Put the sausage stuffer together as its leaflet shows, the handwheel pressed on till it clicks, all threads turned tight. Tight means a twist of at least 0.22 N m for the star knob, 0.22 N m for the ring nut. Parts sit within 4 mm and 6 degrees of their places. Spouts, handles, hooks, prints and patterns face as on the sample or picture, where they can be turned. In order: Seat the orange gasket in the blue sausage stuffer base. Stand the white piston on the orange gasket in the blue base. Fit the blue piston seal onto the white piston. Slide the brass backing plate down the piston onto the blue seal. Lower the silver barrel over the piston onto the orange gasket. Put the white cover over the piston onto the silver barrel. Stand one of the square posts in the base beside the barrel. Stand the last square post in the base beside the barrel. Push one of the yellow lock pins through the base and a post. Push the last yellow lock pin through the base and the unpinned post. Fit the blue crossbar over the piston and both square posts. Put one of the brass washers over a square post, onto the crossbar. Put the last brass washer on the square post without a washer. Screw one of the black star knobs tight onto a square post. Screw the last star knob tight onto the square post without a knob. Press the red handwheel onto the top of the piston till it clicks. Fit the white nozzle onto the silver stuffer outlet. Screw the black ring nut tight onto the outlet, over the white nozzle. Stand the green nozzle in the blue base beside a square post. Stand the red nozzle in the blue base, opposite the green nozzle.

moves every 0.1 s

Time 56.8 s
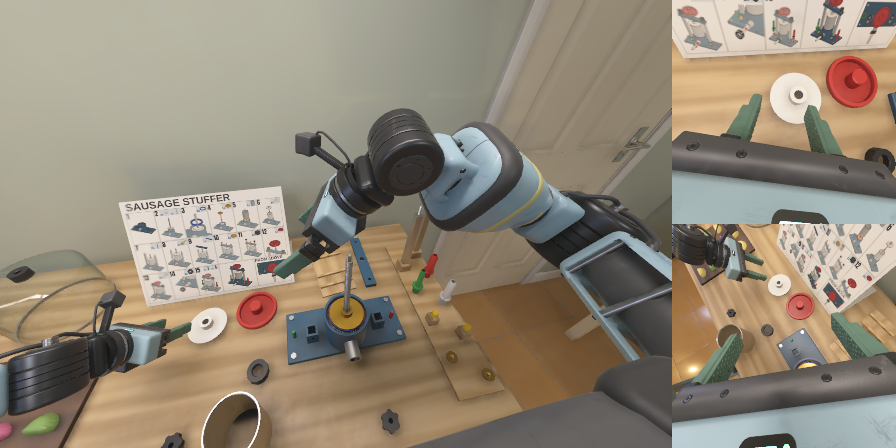C540 R479564312435576510516500599110e586553311 L404628312508574566599499489054e359548222 E488540

R452502472500497501500 L454508500500494500500
R457506472 L467505500500495500500
R462511471500498500500 L480503499
R470518471500498500500e469505500 L491501500
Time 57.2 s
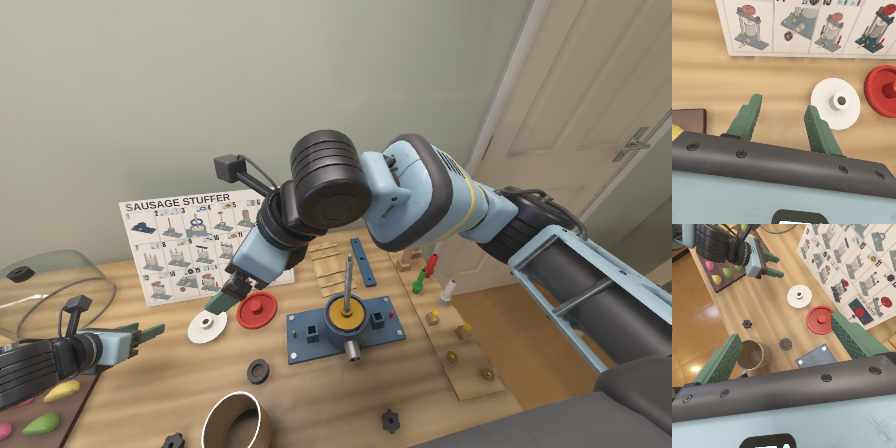C540 R460567300435575508513500599110e566553314 L389630311504574567600499495054e358549216 E488540

R477524471500497500500e477509499
R483529471
R489535471500498501500
R496541470500497501500 L500499500500499500500
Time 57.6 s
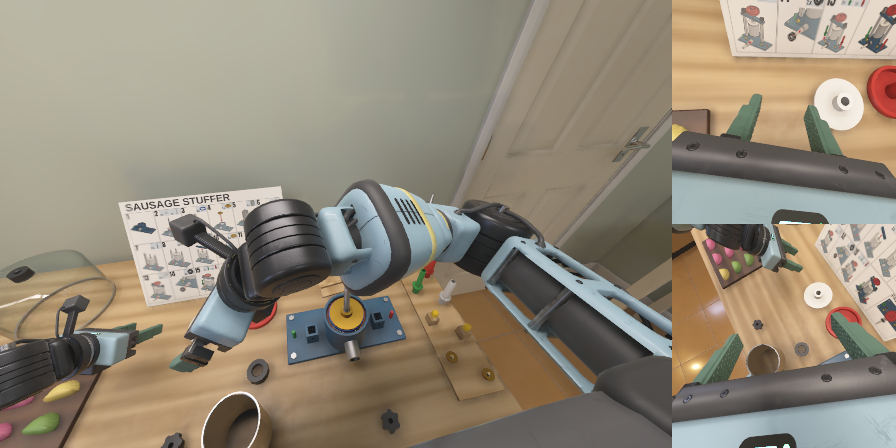C540 R452580287434575506510500600110e557560313 L389630312504574567600499495054e358548216 E488540

R502546471
R505548471500498500500
R506548471500498500500
R506546472499498500500e503530489
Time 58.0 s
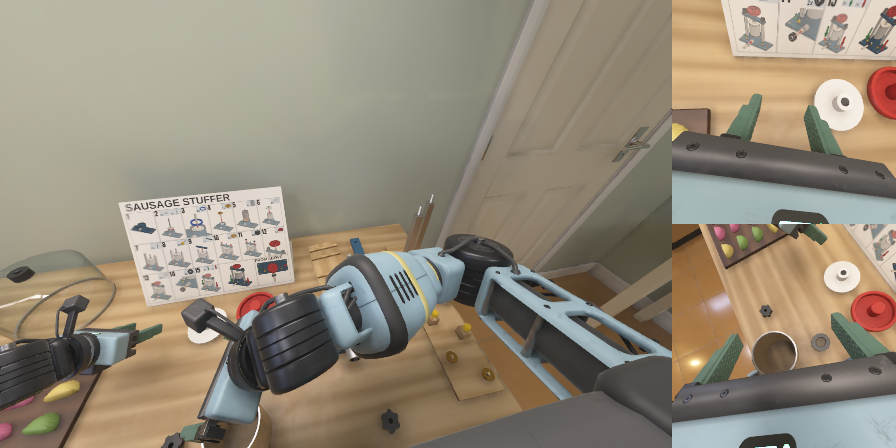C540 R454600274434575504506500600110e556574309 L388630312503574567600499496054e358549216 E488540

R506541475499498500500
R504530483
R503518490500499500500
R501509495
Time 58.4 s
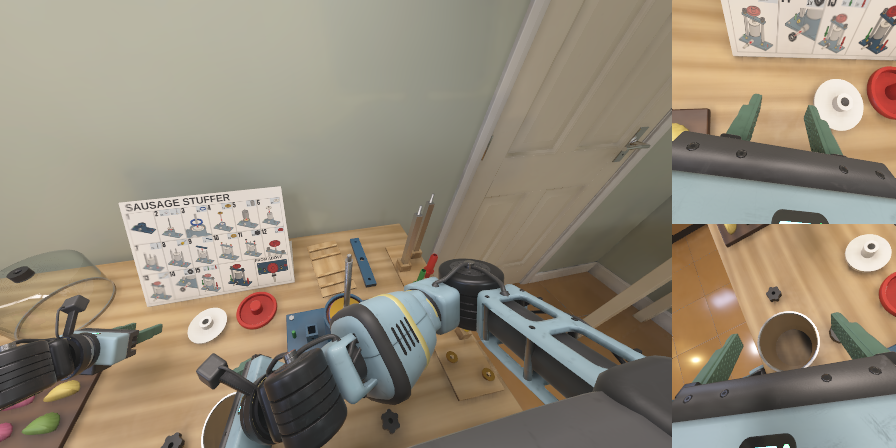C540 R455613266433575502504501600110e557583305 L389630312503574567600499496054e358549216 E488540

hold
hold
hold
R500505501
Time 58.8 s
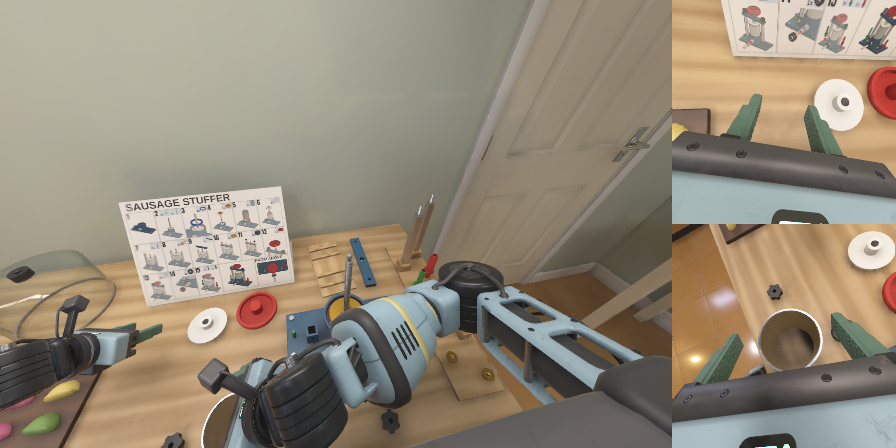C540 R455614266433575502504501600110e557584304 L389630312503574567600499496054e358549216 E488540

R500510501
R500517501
R500521501
R500521501
